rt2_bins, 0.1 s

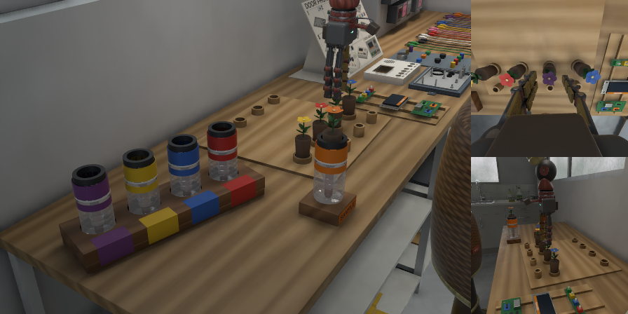R 579 -38 134, 0 0 -100, 37 -93 -1, 58. Base. Camera -303 927 614, 72 -51 -47, -59 -81 -3

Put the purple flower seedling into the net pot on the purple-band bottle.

0 128 128 119 128 128 128 143 128 128 128
